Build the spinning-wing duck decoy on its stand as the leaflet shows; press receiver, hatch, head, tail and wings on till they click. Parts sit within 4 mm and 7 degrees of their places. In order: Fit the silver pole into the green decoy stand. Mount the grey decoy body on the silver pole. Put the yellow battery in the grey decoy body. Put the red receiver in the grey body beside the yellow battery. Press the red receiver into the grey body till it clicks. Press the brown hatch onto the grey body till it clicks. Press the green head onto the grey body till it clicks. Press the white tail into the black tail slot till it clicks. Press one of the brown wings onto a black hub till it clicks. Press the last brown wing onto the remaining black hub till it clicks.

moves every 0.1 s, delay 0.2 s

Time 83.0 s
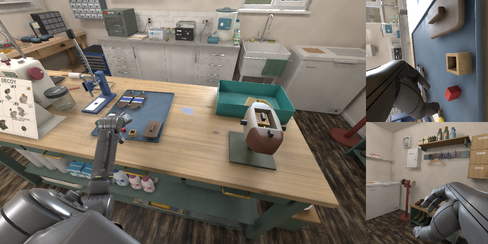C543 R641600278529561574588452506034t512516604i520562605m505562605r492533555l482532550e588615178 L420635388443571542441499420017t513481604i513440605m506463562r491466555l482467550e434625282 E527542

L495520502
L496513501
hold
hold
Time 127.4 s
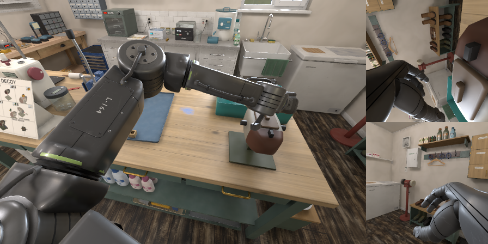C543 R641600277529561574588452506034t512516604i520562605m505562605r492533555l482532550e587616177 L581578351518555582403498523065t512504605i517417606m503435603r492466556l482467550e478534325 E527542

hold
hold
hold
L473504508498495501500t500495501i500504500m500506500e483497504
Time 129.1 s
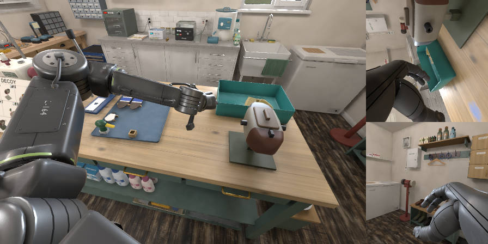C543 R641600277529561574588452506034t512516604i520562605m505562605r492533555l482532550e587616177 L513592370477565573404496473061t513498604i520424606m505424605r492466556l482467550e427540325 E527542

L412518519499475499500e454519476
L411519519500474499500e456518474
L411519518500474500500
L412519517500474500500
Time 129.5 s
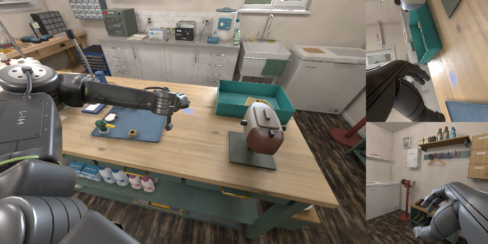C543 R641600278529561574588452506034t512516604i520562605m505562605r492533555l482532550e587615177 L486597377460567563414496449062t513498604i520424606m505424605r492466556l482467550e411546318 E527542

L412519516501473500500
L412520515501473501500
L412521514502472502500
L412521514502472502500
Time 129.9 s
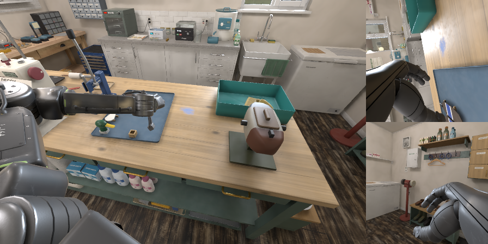C543 R641600278529561574588452506034t512516604i520562605m505562605r492533555l482532550e587616178 L458603382445567550431497428062t513498604i520424606m505424605r492466556l482467550e401552309 E527542

L412522513502472503500
L412523512503472504500
L413524510503472505500
L415525509504472506500
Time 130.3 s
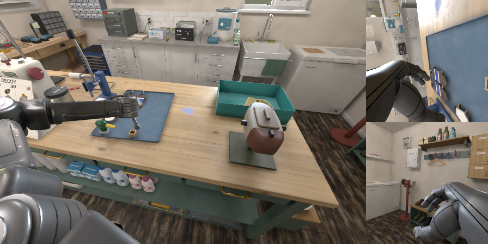C543 R642600278529561574588452506034t512516604i520562605m505562605r492533555l482532550e588616178 L431610386431565533455497411062t513498604i520424606m505424605r492466556l482467550e396556304 E527542

L424523507504475506500
L438520505503480506500
L460513503502487505500
L479506501
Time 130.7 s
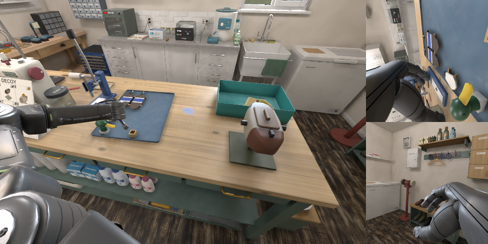C543 R642600278529561574588452506034t512516604i520562605m505562605r492533555l482532550e588616178 L405618388421560514482499402062t513498604i520424606m505424605r492466556l482467550e396558304 E527542

L492501500
hold
hold
hold
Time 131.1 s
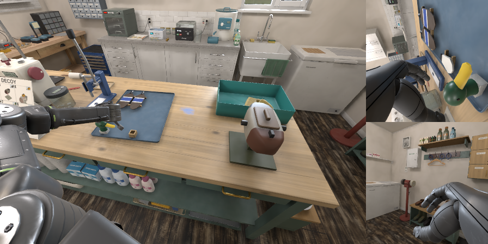C543 R642600278529561574588452506034t512516604i520562605m505562605r492533555l482532550e588616178 L398620389418557507490499400062t513498604i520424606m505424605r492466556l482467550e397558305 E527542

hold
hold
L502499499
hold
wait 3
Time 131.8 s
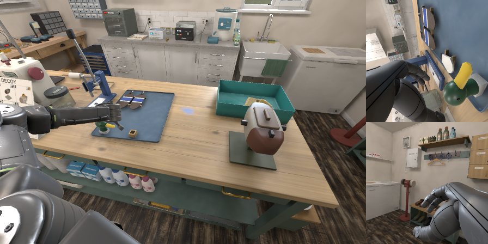C543 R642600278529561574588452506034t512516604i520562605m505562605r492533555l482532550e588616178 L398620389418557508490499400062t513498604i520424606m505424605r492466556l482467550e397558305 E527542

L495510498
L490521498501501499500
L487527498
L487527498
L488523499
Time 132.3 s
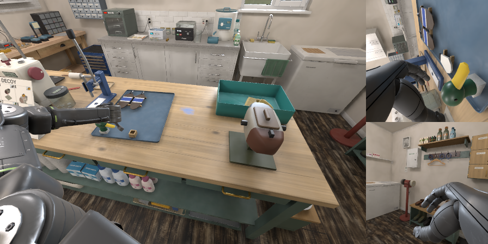C543 R642600278529561574588452506034t512516604i520562605m505562605r492533555l482532550e588616178 L396624389419557508490500400062t513498604i520424606m505424605r492466556l482467550e398559306 E527542

L490518499
L494512499
hold
hold
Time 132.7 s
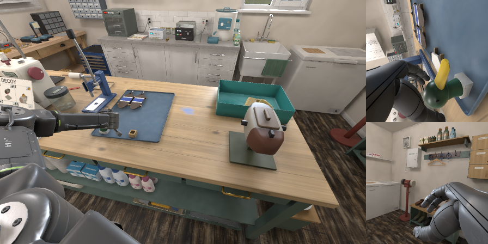C543 R642600278529561573588452506034t512516604i520562605m505562605r492533555l482532550e588616178 L393631389419558509490500401062t513498604i520424606m505424605r492466556l482467550e399561307 E527542

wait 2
Lt500496500i500501500m500503500
Lt500494500i500503500m500505500
Lm500505500
Lt500495500i500504500m500505500
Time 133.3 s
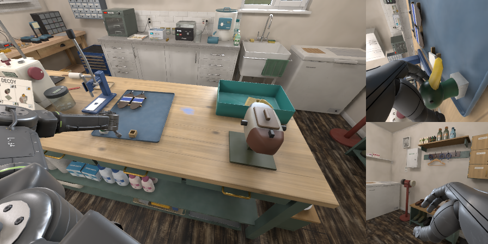C543 R642600278529561574588452506034t512516604i520562605m505562605r492533555l482532550e588616178 L392632389419558509490500401059t513496604i520424606m505425605r492466556l482467550e399561307 E527542

Lt500495500i500504500m500505500
Lt500495500m500505500
Lt500495500i500504500m500505500
Lt500496500i500504500m500505500
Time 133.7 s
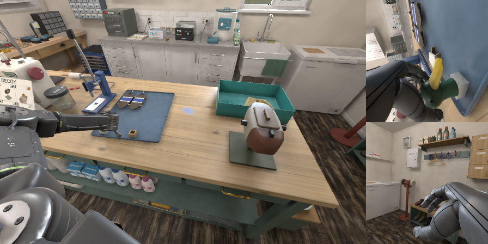C543 R642600278529561574588452506034t512516604i520562605m505562605r492533555l482532550e588616178 L392632389419558509490500401047t513490604i520429606m505431605r492466556l482467550e399561307 E527542

Lt500496500i500504500m500505500
Lt500496500i500505500m500505500
Lt500501500i500505500m500500499
Li500506500
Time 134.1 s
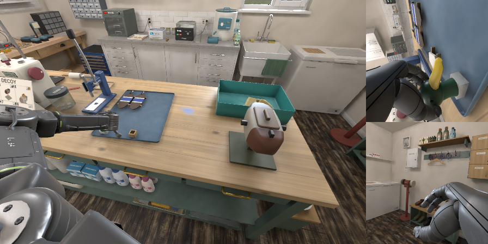C543 R642600278529561574588452506034t512516604i520562605m505562605r492533555l482532550e588616178 L392632389419558509490500401039t513486604i520433606m505436605r492466556l482467550e399561307 E527542

Li500506500m500499500
Lt500493499i500503499m500503500
Lt501480496i499506498m500508498r500500498l500500498
Lt503470492i499511497m500513496l501500498
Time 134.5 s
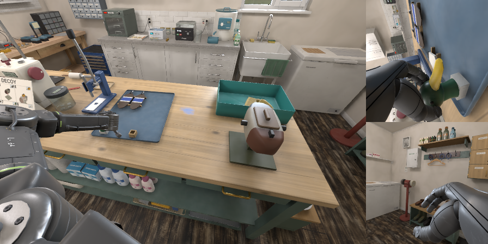C543 R642600278529561573588452506034t512516604i520562605m505562605r492533555l482532550e588616178 L392632389419558509490500401038t512488605i520439606m505436605r492466556l482467550e399561307 E527542

Lt503470491i499515496m499513495r500500497
Lt503474493i499515497m499513496l501499498
Lt502480495i498512497m500510497r500500498
Lr500500498l500500498
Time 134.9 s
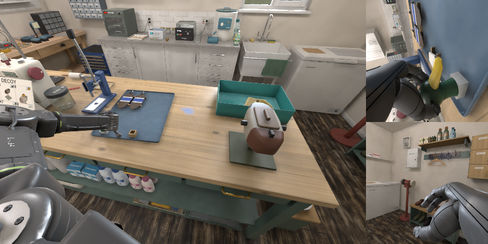C543 R642600278529561574588452506034t512516604i520562605m505562605r492533555l482532550e588616178 L392632389419558509490500401033t513484604i520438605m505438605r492466553l483467548e399561307 E527542

Lt502479495i498511498r500500498l500500498
Li499511498r500500498
hold
L500497499r500500498l500500498
L501488499
L504476498500501500500
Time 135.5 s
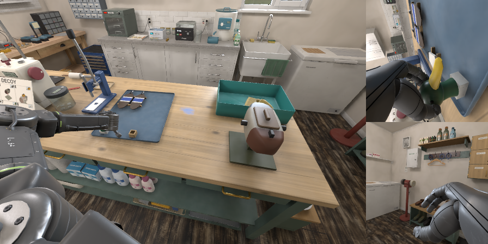C543 R642600278529561574588452506034t512516604i520562605m505562605r492533555l482532550e588616178 L392632389419558509490500401034t513484604i520438605m506438605r492466550l482466545e399561307 E527542

L521465496499505498500r500499499l500499499
L540459492499511496500
L558458490498516494500t502476493i499513497m499511497
L568460487498519494500t502473492i498515496m499512496r499499499l500499500
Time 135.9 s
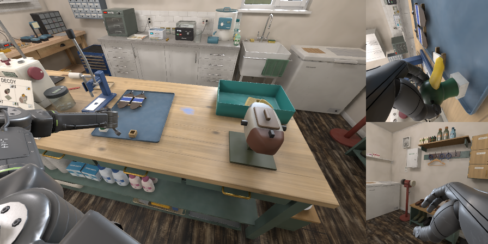C543 R642600278529561573588452506034t512516604i520562605m505562605r492533555l482532550e588616177 L395626388420559510487500401034t513484604i520438605m506438605r492466548l482466543e396559303 E527542

L574464486498521494500t503470491i498516496m499514496
L576467485498522494500
L577469484499523495500r500499499
L578470483499523495500
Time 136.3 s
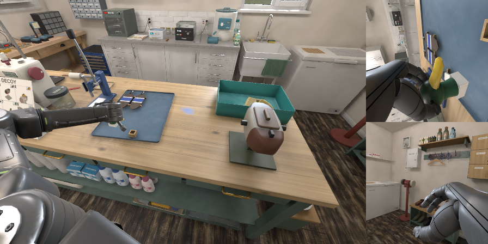C543 R642600278529561574588452506034t512516604i520562605m505562605r492533555l482532550e588616178 L416614386427564524468499405033t513484604i520438605m505439605r491465548l482465543e393558301 E527542

L578471481499524496500
L579472480499524496500
L579473479499524497500
L579473479500523498500
